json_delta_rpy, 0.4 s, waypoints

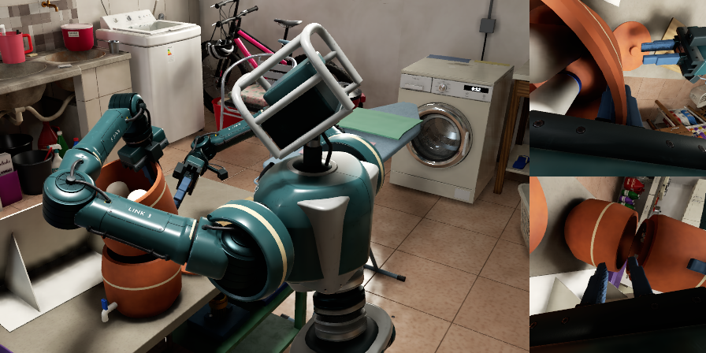R 467 -66 197, -26 89 -37, -50 20 84, 30. L 430 39 309, -1 -32 -95, -4 -94 32, 8. Base. Camera -447 901 865, 50 -76 -41, -84 -55 0

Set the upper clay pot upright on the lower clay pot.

{"right": {"position": {"x": -1.0, "y": -0.1, "z": 0.5}, "rotation": {"roll": 0.0, "pitch": -0.1, "yaw": 0.0}}, "left": {"position": {"x": -1.5, "y": -10.7, "z": -13.8}, "rotation": {"roll": 18.1, "pitch": -0.6, "yaw": -0.2}, "grip": 0.00}}
